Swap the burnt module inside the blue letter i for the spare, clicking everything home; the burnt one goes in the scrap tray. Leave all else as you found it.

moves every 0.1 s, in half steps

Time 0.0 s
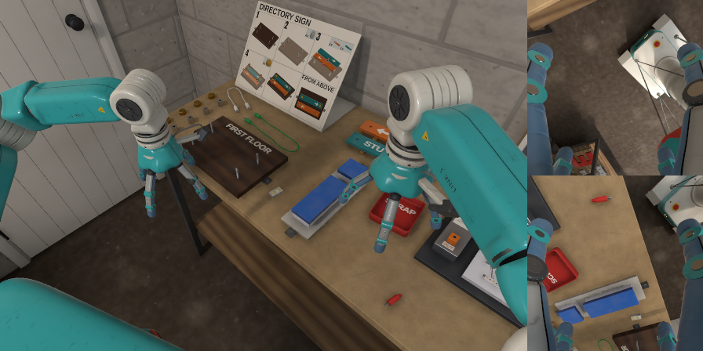C547 R544611335500600500408500540126t500427623i572500623m500572623r428500623e552572264 L445626367500600500592500461126t500573623i573500623m500427623r427500623e375587373

R500498498 L500498498
Li502500499r498500499
Li508500496r492500496
R498496498 Li514500492r486500492
L498496498i519500488r481500488
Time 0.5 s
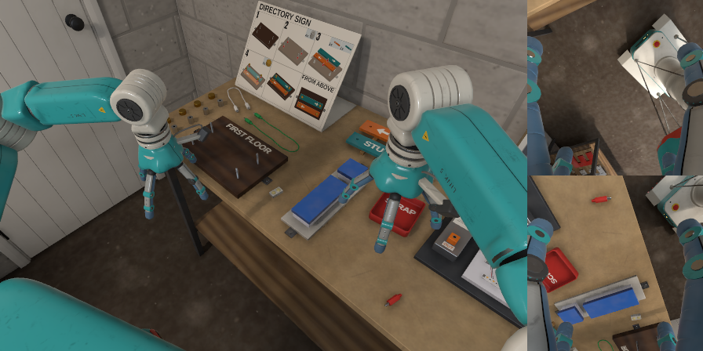C547 R544611335500600500408500540126t500427623i572500623m500572623r428500623e552572264 L445626367500600500592500461126t500573623i580500620m500427623r420500620e375587373

Li514500491r486500491
Li510500493r490500493
Li505500496r495500496
Li503500497r497500497
hold
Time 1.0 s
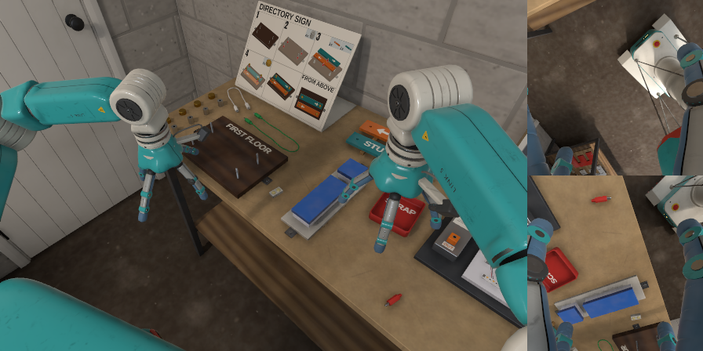C547 R544611335500600500408500540126t500427623i572500623m500572623r428500623e552572264 L445626366500600500592500461126t500573623i595500609m500427623r405500609e375587373

Ri502500499r498500499 Li501500499r499500499
Ri509500496r491500496
Ri512500494r488500494
Ri520500487r480500487
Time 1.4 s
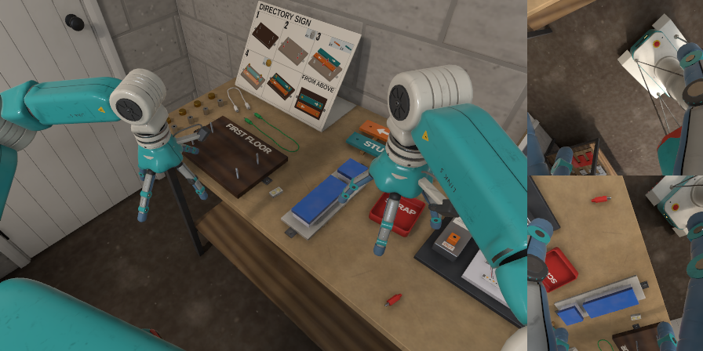C547 R544611335500600500408500540126t500427623i582500619m500572623r418500619e552572264 L445626366500600500592500461126t500573623i596500608m500427623r404500608e375587373

hold
Ri511500492r489500492
Ri506500496r494500496
hold
hold
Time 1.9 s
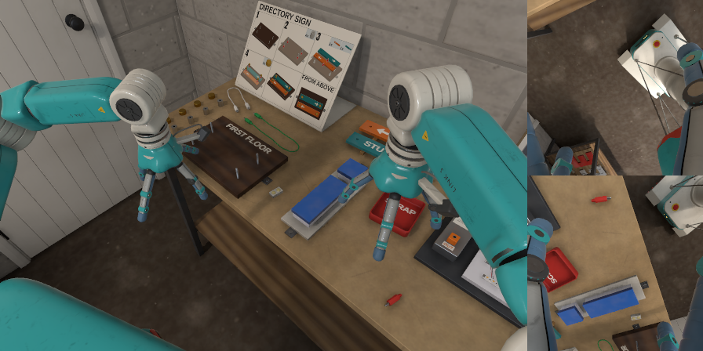C547 R544611335500600500408500540126t500427623i596500609m500572623r404500609e552572264 L445626366500600500592500461126t500573623i596500608m500427623r404500608e375587373

B505500497
B516500488
Rr498500498 B530499475
R506502504i502500498 B542499464
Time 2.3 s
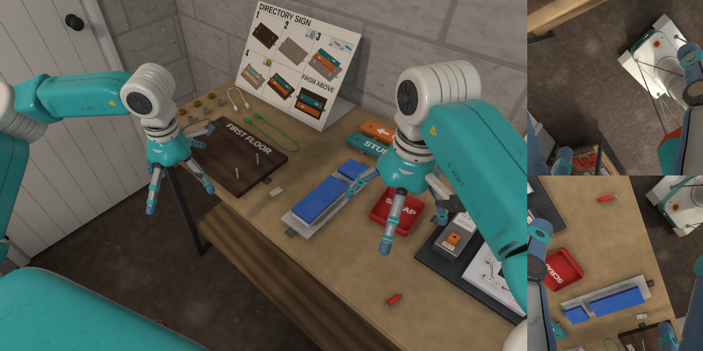C547 R549611337500600501410500543126t500427623i595500610m500572623r405500610e555572267 L451626372500600501591500458126t500573623i596500608m500427623r404500608e381587381

L504500502 B551498458
B556496455
B555495460
B549494472
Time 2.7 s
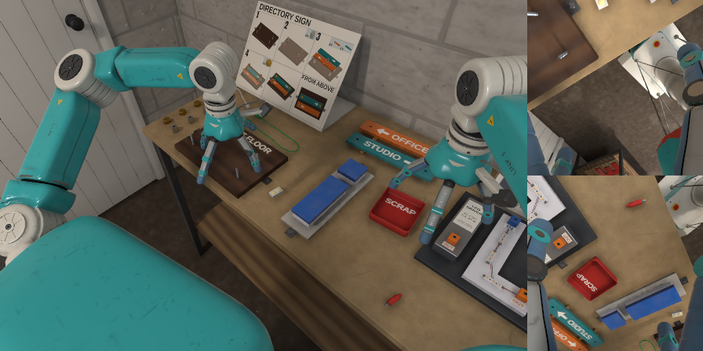C547 R568611339500600500417500556126t500427623i595500610m500572623r405500610e562572268 L477626389500600500583500445126t500573623i596500608m500427623r404500608e409587408

B540493485
R494494496 B526492501
hold
L492494496
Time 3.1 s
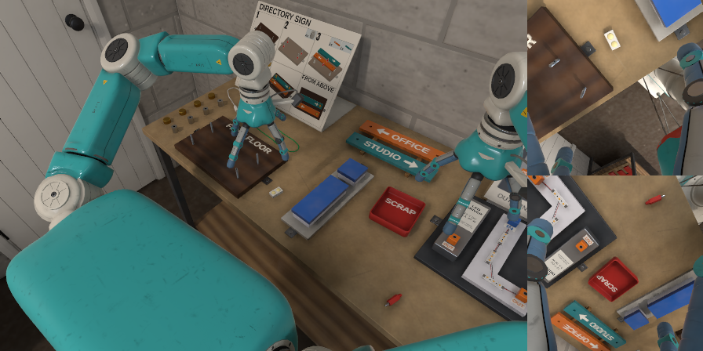C547 R577611344500600500420499560126t500427623i595500610m500572623r405500610e568572272 L488626397500600500581500441126t500573623i596500608m500427623r404500608e420587419

hold
hold
hold
hold
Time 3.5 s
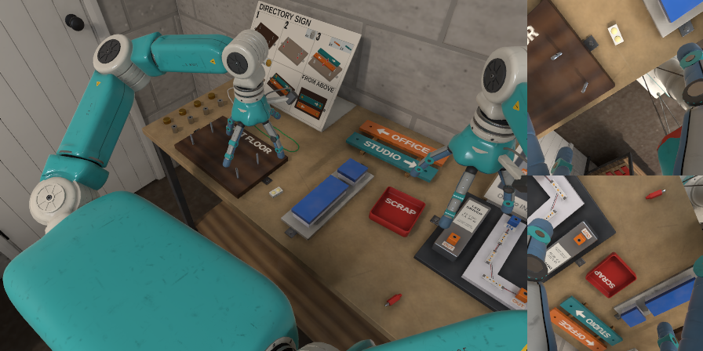C547 R576611345500600500419500559126t500427623i595500610m500572623r405500610e568572274 L487626398500600500581500442126t500573623i596500608m500427623r404500608e419587419

hold
hold
hold
hold
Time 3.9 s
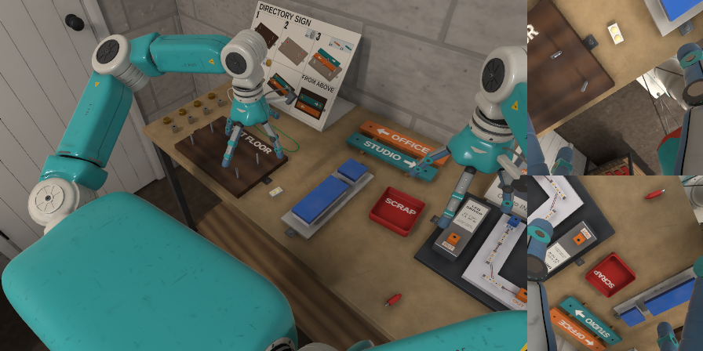C547 R576611345500600500419500559126t500427623i595500610m500572623r405500610e568572274 L486626397500600500581500442126t500573623i596500608m500427623r404500608e419587419

R494512500500482500500t500505500m500495500r499500499 L512502494500502500500t500495500m500505500 B500500500
R488532502500460500500t500512500m500488500 L528508489500504500500t500488500m500512500
R484552503500446500500t500512500m500489500 L546516488500506500500t500488500m500512500
R478562503500438500500t500510499m500490499 L557520482500506500500t500490500m500511500
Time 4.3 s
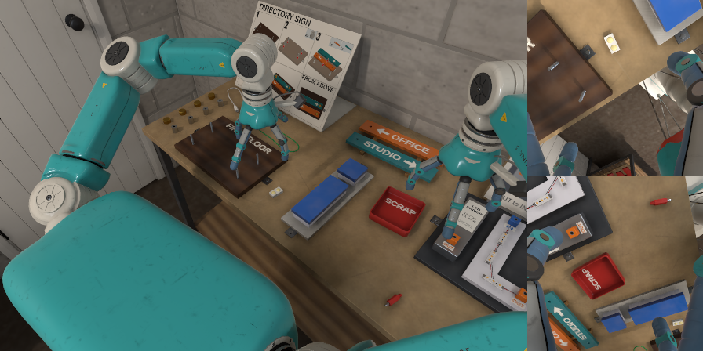C547 R574618346500600500407500537110t500438624i595500610m500562624r406500610e570575274 L492628396500600500580500440111t500562624i596500608m500438624r404500608e425588418

R474572505500432500500t500507500m500490500r498500498 L567524478500506500500t500493500m500511500
R476578505500428500500t500505500m500489500 L575528479500506500500t500495500m500511500
R476572505500424500500t500505500m500495500e514520506 L579530479500508500500t500496500m500511500
R478562505500424500500t500506500m500496500e510516508 L577530477500508498500t500494500m500511500
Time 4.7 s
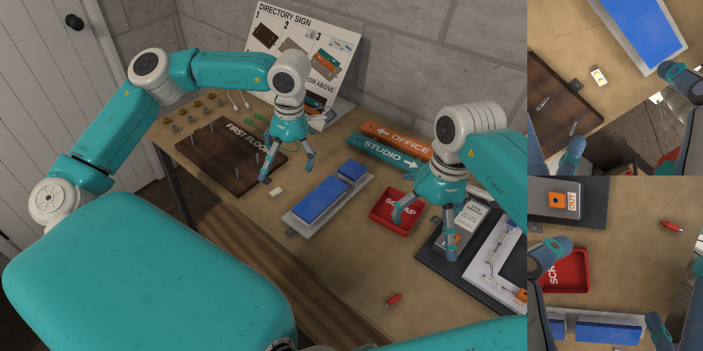C547 R569635347500600500402500483092t500446623i595500610m500551623r406500611e574580275 L509635392499600500577500436090t500554624i596500608m500451623r404500608e440592411

R480550503500430502500t500500501i501500499m500496500 L571532478500508498500t500493500m500504500
R484542501500434502500t500507500i499500500m500481498r499500499 L565534480500508498500t500492500m500505500
R490530502502444500500t500502500i502500498m500499500r498500498 L555538484502506500500t500492500
R492520502502454500500t500501499m500502500 L538540487502506500500t500501500i499500501m500507499r501500501
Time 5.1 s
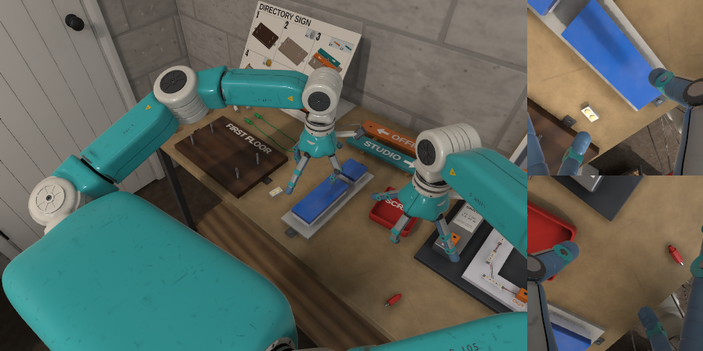C547 R565645348500600500422500438075t500452624i593500612m500541623r407500611e576584277 L523643388499600500573501432075t500545624i596500608m500457624r404500608e453598402

R494508500500474500500t500500499i503500497m500508500r497500497 L520538493500506498500t500490498i497500502m500520495r503500502
R496500500500492500500i503500497m500504500 L508534498500504498500t500497499i500500501m500504499r500500501
Rt500501500i503500497 L500528498t500498500i501500499m500494501r499500499
L498520496
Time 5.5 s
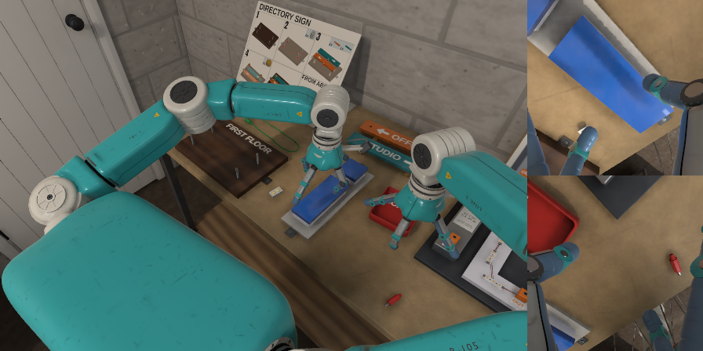C547 R565646348500600500430500429083t500452623i593500611m500548623r407500611e576585277 L526651387500600500571500429062t500541623i595500609m500465622r405500609e455603401

L498510498
R500498498
hold
hold
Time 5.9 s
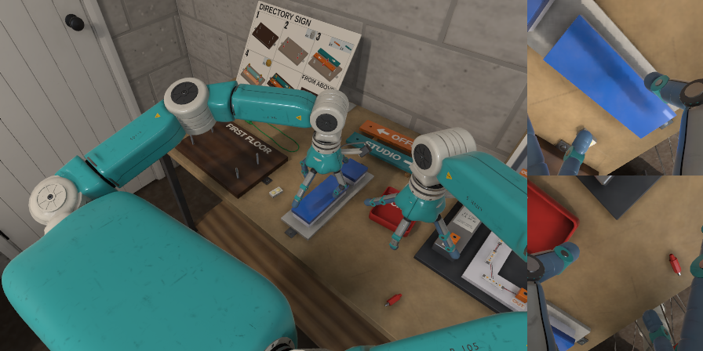C547 R565646348500600500429500429083t500452623i593500611m500548623r407500611e576585277 L526653387500600500571500429070t500542623i596500608m500459623r404500608e455603401

hold
hold
R498496498 L498494498
R498494496
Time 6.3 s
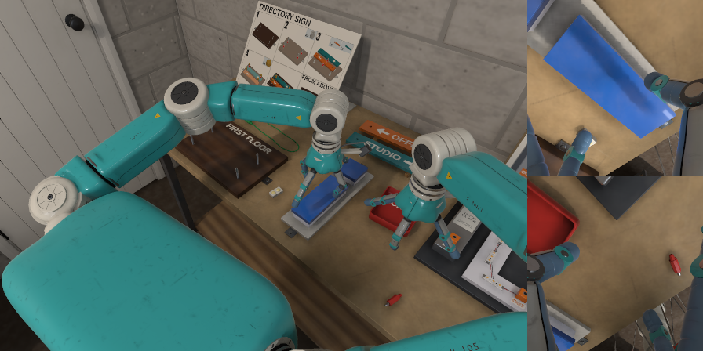C547 R565646348500600500429500429083t500452623i593500611m500548623r407500611e576585277 L526653387500600500571500429070t500542623i596500608m500459623r404500608e455603401

L498494498
R498496498
hold
hold
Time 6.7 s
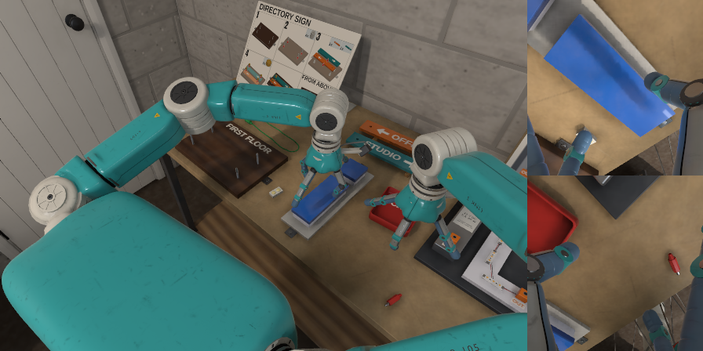C547 R565646348500600500429500429083t500452623i593500611m500548623r407500611e576585277 L526652387500600500571500429070t500542623i596500608m500459623r404500608e455603401

Rt500508500i503500497m500492500 L500516496
Rt500512500m500488500 L500536494500502500500
Rt500512500m500488500 L498546494
Rt500512500m500488500 L498542496t500496500m500504500
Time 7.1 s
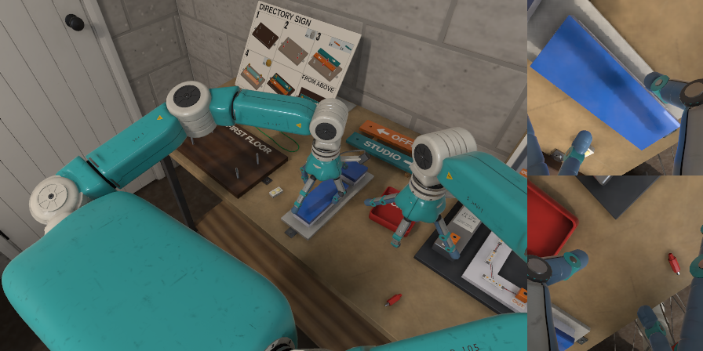C547 R565646348500600500429500429063t500462623i593500612m500539623r407500611e576585277 L526659386500600500570500429070t500542623i596500608m500459623r404500608e455607402

Rt500512500m500488500 L498534498t500495500m500505500
Rt500512500m500487500 L498522498t500495500m500505500
Rt500512500m500487500 L498510498t500495500m500505500
Rt500511500m500487500 Lt500495500m500505500
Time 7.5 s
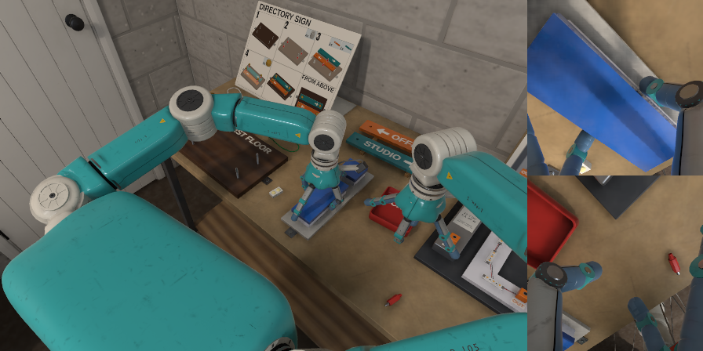C547 R565646348500600500429500429034t500477623i593500612m500524624r407500611e576585277 L526665386500600500570500429059t500536623i596500608m500464623r404500608e456610403

Rt500507497i503500497m500489496r498500498 Lt500494500m500505500
Rt500503500i504500497m500496499r497500497 Lt500499500m500502500
Rt500506498i503500497m500491496r498500498 Lt500489497i499500501m500515496r501500501
Rt500513494i501500499m500481490r499500500 Lt500479492i497500502m500529488r503500502
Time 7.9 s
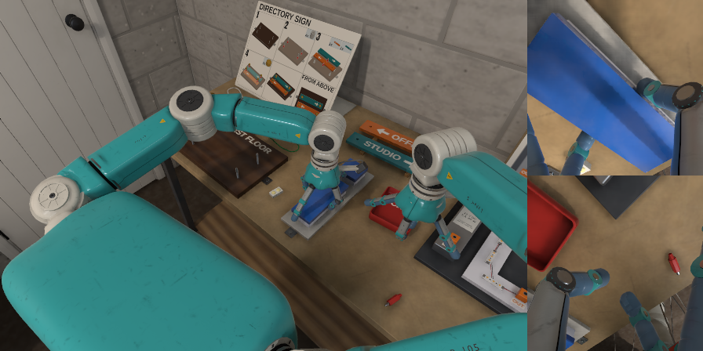C547 R565646348500600500429500429016t500485622i593500611m500515622r407500612e576585277 L526665386500600500570500429054t500534624i596500608m500466623r404500608e456610403

Rt500501500i503500497m500498500r497500497 Lt500471486i495500504m500538479r505500504
Rt500504498i502500498m500494497r499500499 Li495500504m500537480r505500504
Rt500492504i506500495m500511506r497500497 L500494500t500471487i495500504m500538480r505500504
Rt500494503 L500490500i495500504r505500504
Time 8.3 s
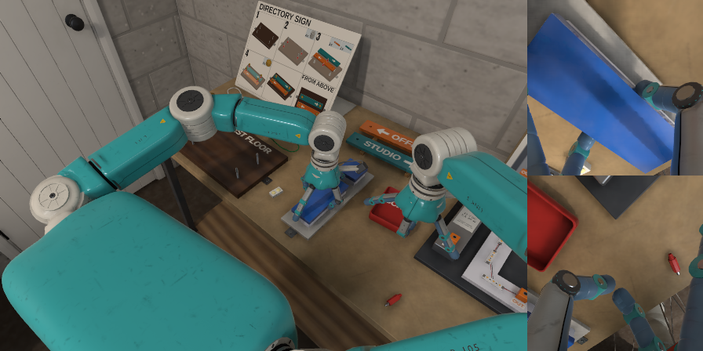C547 R565646348500600500429500429003t500490620i592500612m500507619r406500610e576585277 L526665386500600500570500429051t500532623i591500613m500468623r409500613e456610403

Ri503500497 L500486500t500472487i494500504r506500504
Ri502500498 L500480500
L498478498i494500503r506500503
R496498502i502500498 L498478498i494500503r505500503
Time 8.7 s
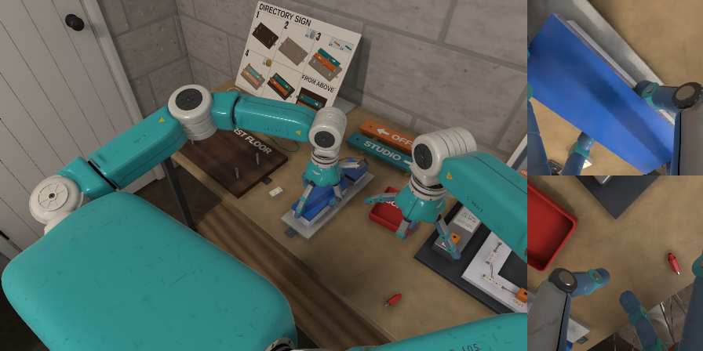C547 R565646348500600500429500429017t500484623i594500610m500515623r404500608e576585277 L526662386500600500570500429051t500532623i587500615m500467623r416500617e456608402

R485498516i503500497 L498464500
R469500531 L492454508i496500503r503500502
R452502548e484484557 L467460533r504500502
R440502562 L442474556
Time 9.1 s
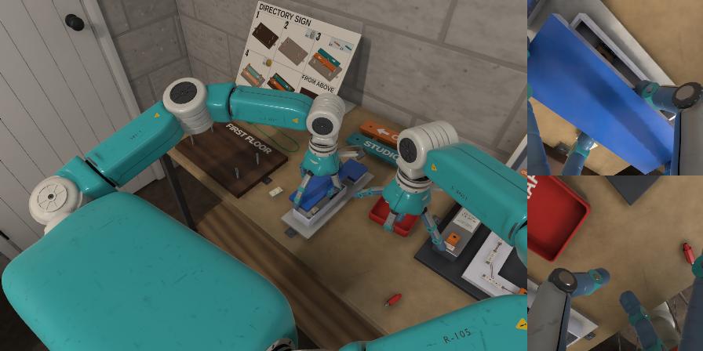C547 R559647354500600500429500429018t500484623i594500611m500515623r404500608e574583285 L523654389500600500570500429051t500532623i587500615m500467623r418500618e452604405

R431502574 L428486572i494500503r504500502
R429504576 L425494576
R427504576 L423496575
R427504576 L421496577
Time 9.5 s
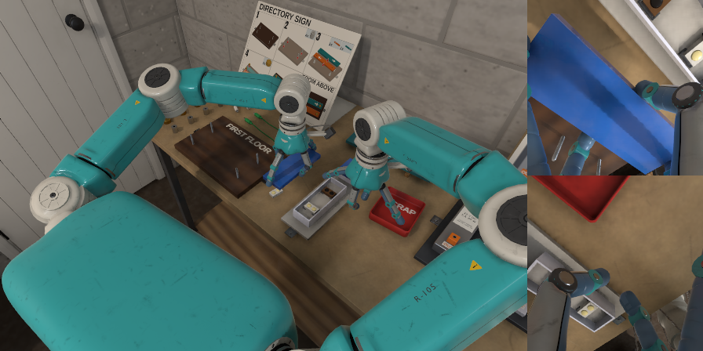C547 R543648371500600500429500429018t500484623i594500611m500515623r404500608e567582304 L507653406500600500570500429051t500532623i586500615m500467623r418500618e435603418

R434504570 L423496577i496500503e419494539
R440506564 L423498577
R450512552 L421496575
R463516539 L421496575i494500503
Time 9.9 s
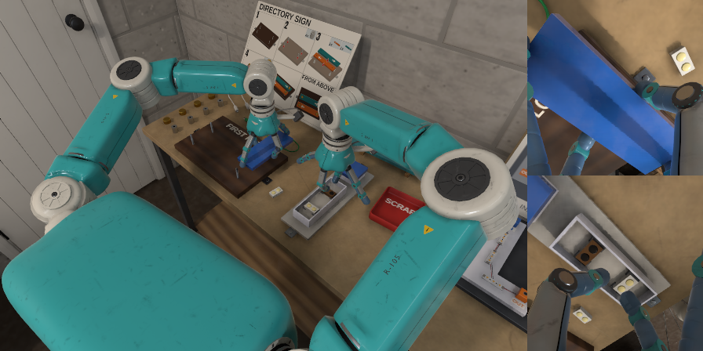C547 R530650386500600500429500429018t500484623i594500611m500515623r404500608e558584320 L490653423500600500570500429051t500532623i587500615m500467623r418500618e418603426

R479520519e483506523 L427496574
R494522504 L434496568
R498512498 L440498558
L450498548i496500503
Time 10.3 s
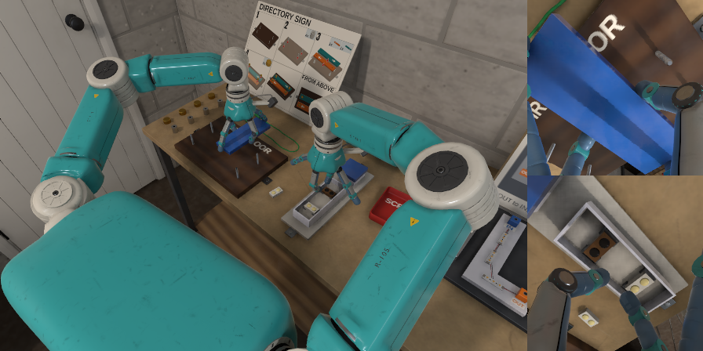C547 R528654388500600500429500429018t500484623i594500611m500515623r404500608e556585323 L476653436500600500570500429051t500532623i586500615m500467623r418500618e403604429

R500498498 L463496537
L473496525
L486496514
Li494500503
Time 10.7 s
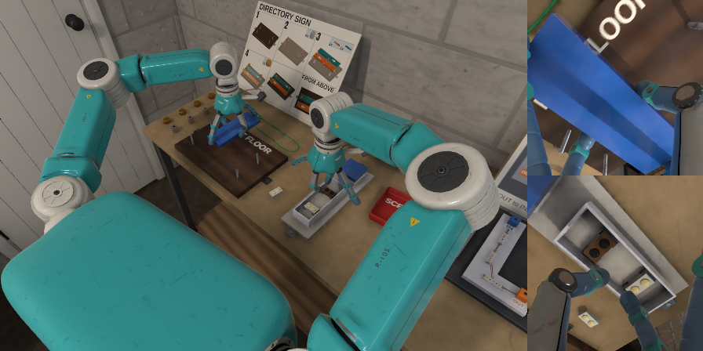C547 R528655388500600500429500429018t500484623i594500611m500515623r404500608e556585323 L469653444500600500570500429051t500532623i587500615m500467623r418500618e398604429

hold
hold
R508508508
R517520519500502500500 Li496500503m500538479
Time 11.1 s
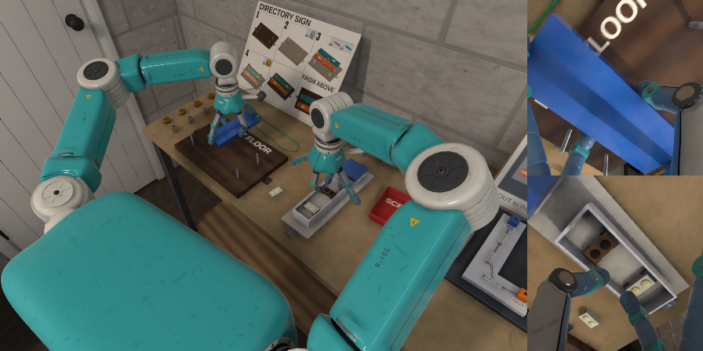C547 R529655389500600500429500429018t500484623i594500611m500515623r404500608e556586324 L469653444500600500570500429051t500532623i586500615m500467623r418500618e398604429

R521526521
R517526517
R510526508500502498500 L498496498i494500503
R504524502
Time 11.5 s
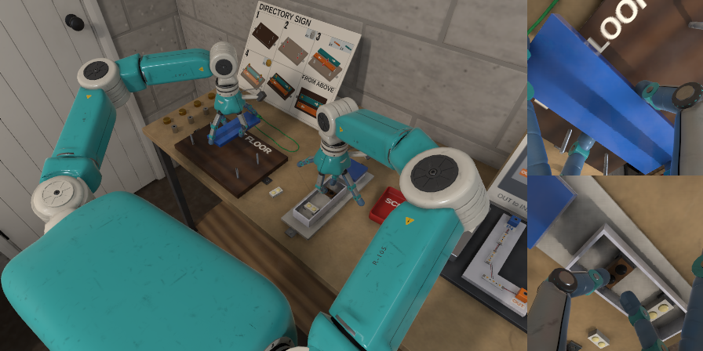C547 R533662393500600500428500430018t500484623i594500611m500515623r404500608e556591327 L469653444500600500570500429051t500532623i587500615m500467623r418500618e398604429

R500518498
R498512498
R498504498 Li496500503
hold
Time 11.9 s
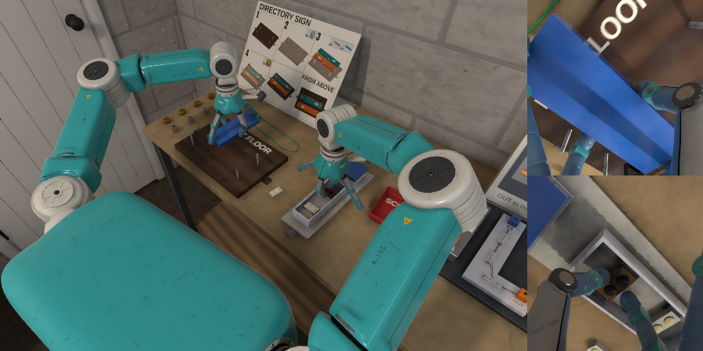C547 R533665393501600500428500431018t500484623i594500611m500515623r404500608e556592327 L469653444500600500570500429051t500532623i587500615m500467623r418500618e398604429

hold
Rt500504500i502500498m500496500 Li494500503
Rt500505500
Rt500503500m500495500
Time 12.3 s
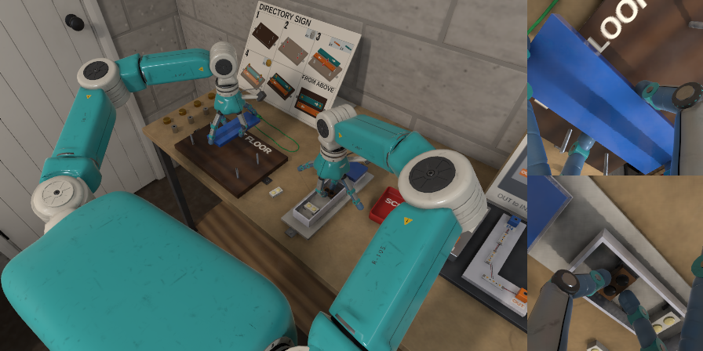C547 R533665393501600500428500431014t500486624i594500611m500513623r404500608e556592327 L469653444500600500570500429051t500532623i586500615m500467623r418500618e398604429

Rt500499500m500497500
Rt500507496i502500498m500491495r501500501 Li496500503
Ri501500499r502500502
Rt500509497m500492496r503500502
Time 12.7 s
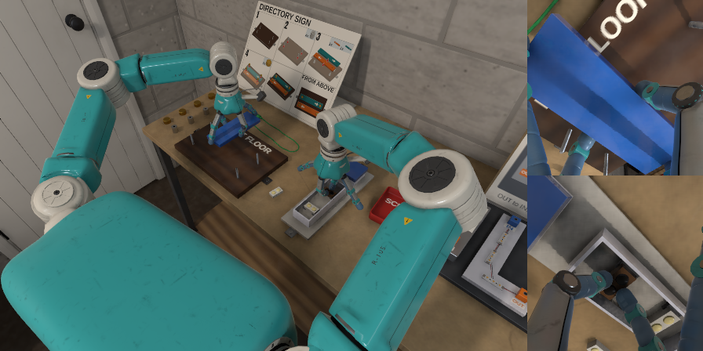C547 R533665393501600500428500431008t500488622i593500612m500510622r405500609e556592327 L469653444500600500570500429051t500532623i587500615m500467623r418500618e398604429

Rt500506498i501500499r503500503
Rt500505498i501500499m500492496r503500503 Li494500503
Rt500505497i500500499m500491495r504500503
Rt500506496m500490494r502500502
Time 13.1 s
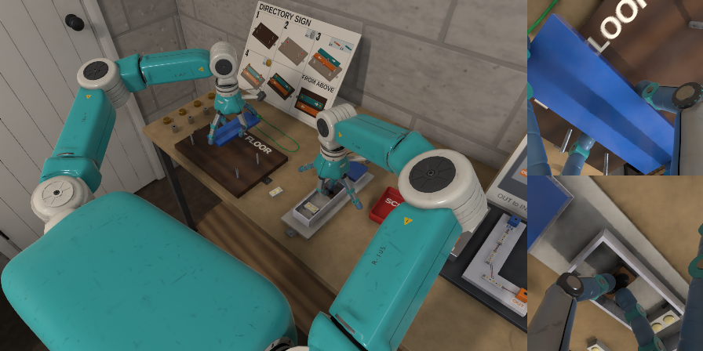C547 R533665393501600500428501431005t500491622i591500613m500510622r408500612e556592327 L469653444500600500570500429051t500532623i586500615m500467623r418500618e398604429

Rt500507496i501500499m500488493r501500501
Rt500508496m500487493r502500501 Li496500503
Rt500509495i502500499m500486492r501500500
Rt500510495m500485491r501500500
R498498498t500511494i501500499m500484490r503500502 Li494500503
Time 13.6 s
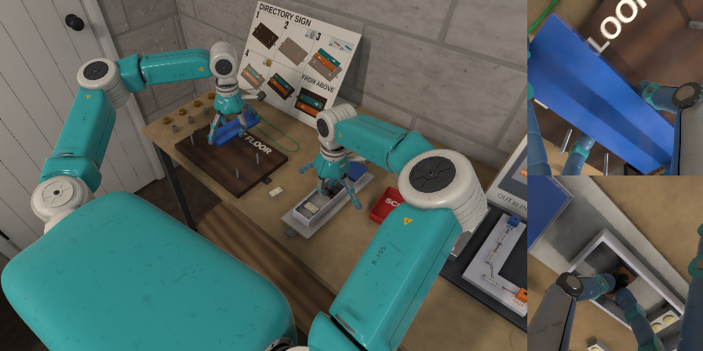C547 R533665393501600500428500431005t500491622i590500614m500510622r411500614e556592327 L469653444500600500570500429051t500532623i587500615m500467623r418500618e398604429

Rt500512493m500482489
R498496498i499500501m500481488r504500503
Rt500513492i497500502m500480487r503500502
Rt500514491m500479486r503500502 Li496500503
R500494498t500515490i498500501m500478484
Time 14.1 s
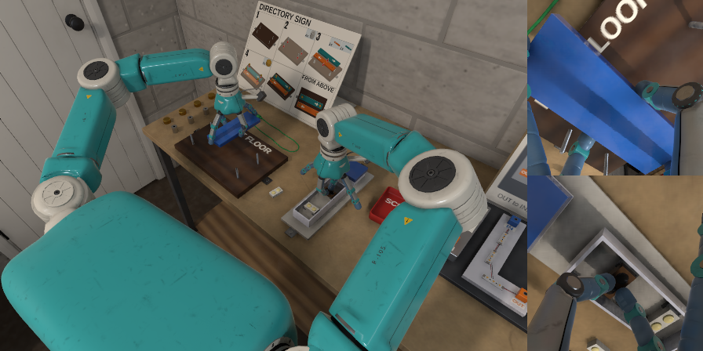C547 R533665393501600500428500431005t500491622i588500615m500509622r415500617e556592327 L469653444500600500570500429051t500532623i586500615m500467623r418500618e398604429

Rt500516490i498500501m500477484r503500501
R500492500t500517489i497500502m500476482r502500501 Li494500503
Rt500517488i496500503m500475481r502500501
R498490498502500500500
R498494498t500519487m500473479r502500501
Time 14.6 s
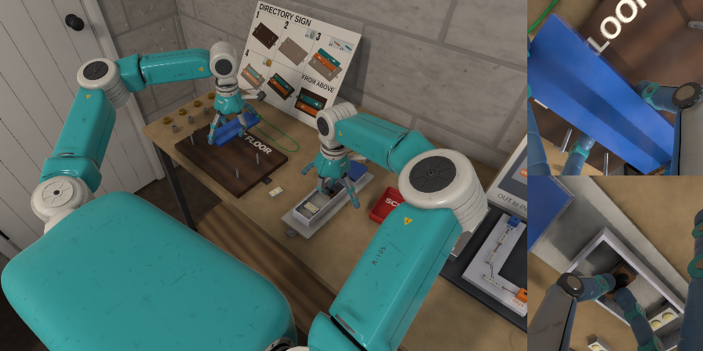C547 R533664393501600500428501431005t500491622i584500618m500509622r418500619e556592327 L469653444500600500570500429051t500532623i586500615m500467623r418500618e398604429

R500492498i500500499m500472478r502500501 Li496500503
R500490498t500520486i501500499m500471477r503500502
R500488500t500521485i499500500m500470475
R500484500t500521484i496500502m500470474r503500501
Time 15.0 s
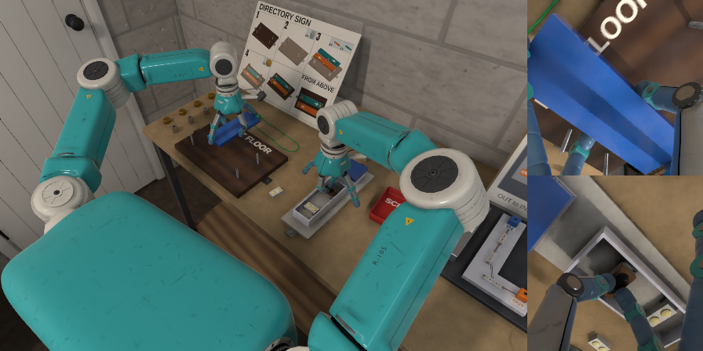C547 R533662393501600500428501431005t500491622i583500618m500509622r421500620e556591326 L469653444500600500570500429051t500532623i587500615m500467623r418500618e398604429

R498472498t500522484m500469473r502500501 Li494500503
R502460496t500523483i495500502m500468472r502500501
R526456489500498500500
R553460482500496500500
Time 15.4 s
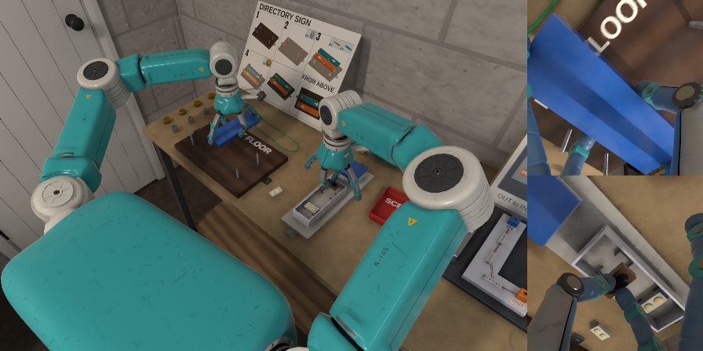C547 R535655392501600500428501430005t500491622i577500621m500509622r423500621e557588324 L469653444500600500570500429051t500532623i586500615m500467623r418500618e398604429

R577472475500494500500i498500501r501500501 Li496500503
R591486469500494500500
R595496467500494500500
R593498469500492500500 Li494500503
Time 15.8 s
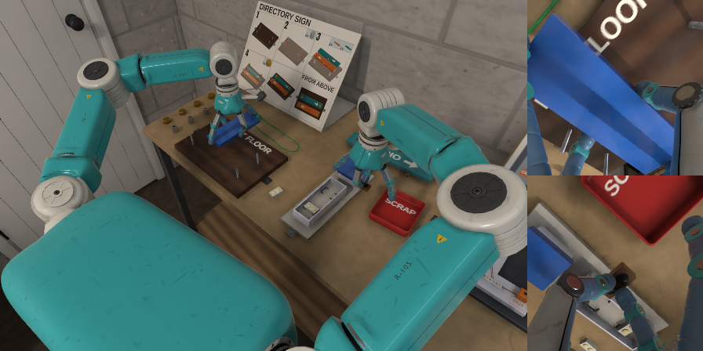C547 R554652386500600501432501427005t500491622i575500622m500509622r424500622e565589315 L469653444500600500570500429051t500532623i587500615m500467623r418500618e398604429

R585500471500492500500
R575502475500492500500r499500499
R559512480498492498500e515512484
R541520485500494498500e510510490 Li496500503
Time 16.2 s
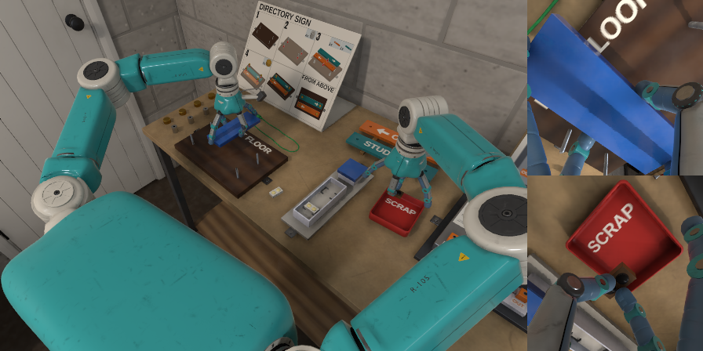C547 R571654381500600500436500423005t500491622i575500622m500509622r424500622e571592309 L469653444500600500570500429051t500532623i586500615m500467623r418500618e398604429

R520522493500496500500r501500500e508512494
R506520496e504510500
R498512498 Li494500503
hold
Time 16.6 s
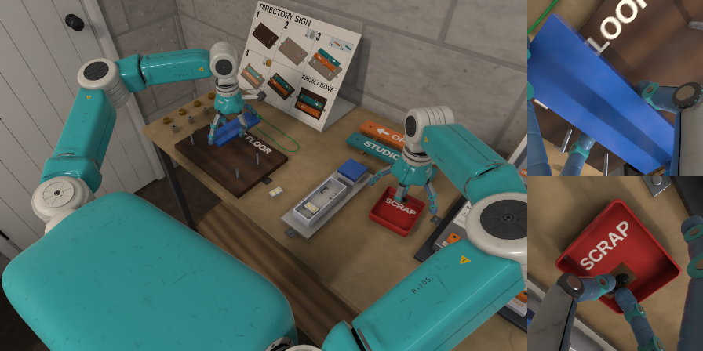C547 R573659380500600500438500422005t500491622i575500622m500509622r425500622e572594308 L469653444500600500570500429051t500532623i587500615m500467623r418500618e398605429

hold
hold
R498514496 Li496500503
R496530492502502500500
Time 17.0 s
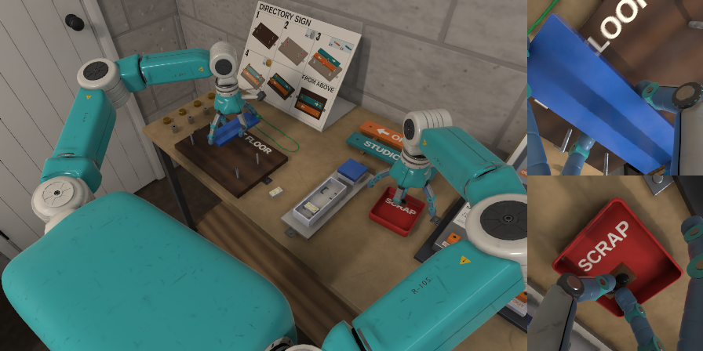C547 R573661379500600500438500422005t500491622i575500622m500509622r425500622e572594308 L469653444500600500570500429051t500532623i587500615m500467623r418500618e398605429

R498534492
R500530496500502500500
R498524498 Li494500503
R498516498
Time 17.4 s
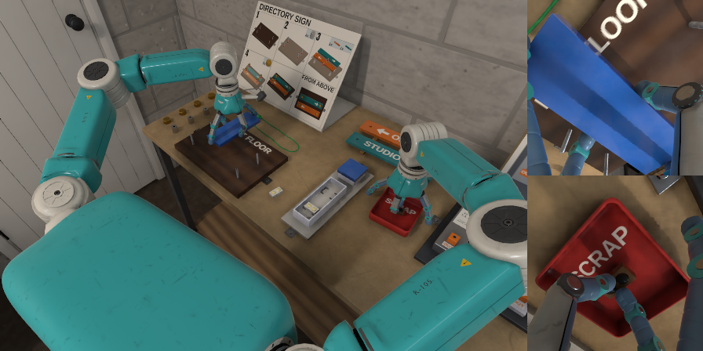C547 R573668379500600500437500423005t500491622i575500622m500509622r425500622e573597308 L469653444500600500570500429051t500532623i586500615m500467623r418500618e398605429

R498508498
hold
Li496500503
hold
Rt500522483
Rt500516488i506500498m500475481r494500497 Li494500503
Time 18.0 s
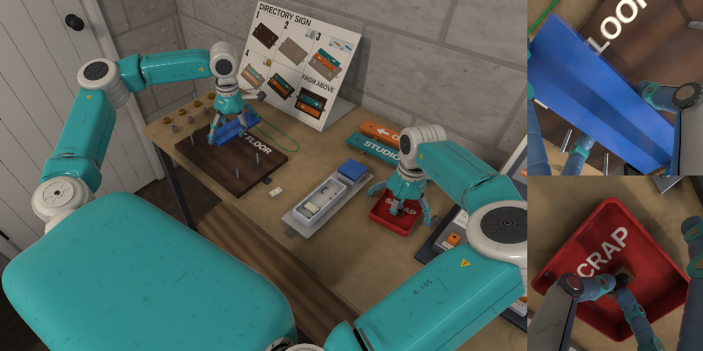C547 R573669379500600500437500423005t500491622i576500622m500509622r425500622e574598308 L469653444500600500570500429051t500532623i587500615m500467623r418500618e398605429

Rt500504497i514500492m500492494r486500492
R500498498t500495501i515500491m500505500r484500490
Rt500493501m500507501r486500491
Rt500493501i510500492m500509502r490500493 Li496500503
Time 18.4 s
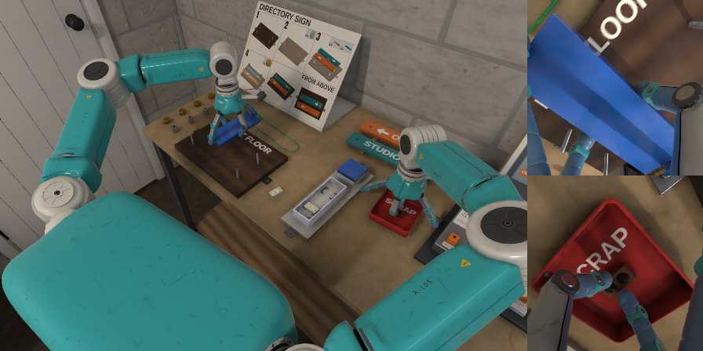C547 R573669379500600500437500423011t500487622i590500614m500512622r409500613e574598308 L469653444500600500570500429051t500532623i586500615m500467623r418500618e398605429

R498496500t500497501m500504502
R498488500m500501501
R498478498 Li494500503
R500464498
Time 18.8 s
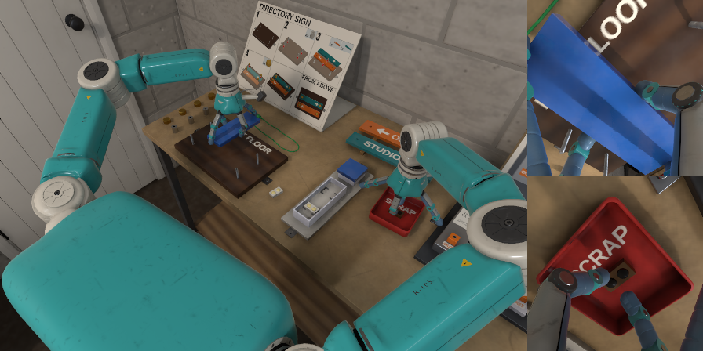C547 R573666379500600500437500423018t500484623i596500608m500516624r404500609e573597308 L469653444500600500570500429051t500532623i586500615m500467623r418500618e398605429

R494452500
R474446505500490500500
R448448512500480500500 Li496500503
R421466519500470500500
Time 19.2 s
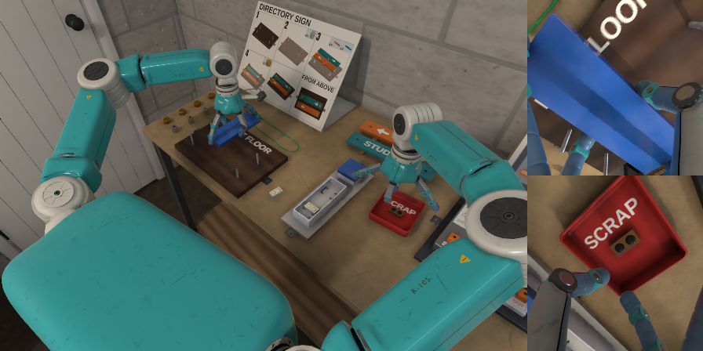C547 R565655381500600500445500417018t500484623i596500608m500516624r404500609e571593308 L469653444500600500570500429051t500532623i587500615m500467623r418500618e398605429

R403484525500464500500
R399492527500460500500e467488543 Li494500503
R399496527500456500500
R397498527500452500500
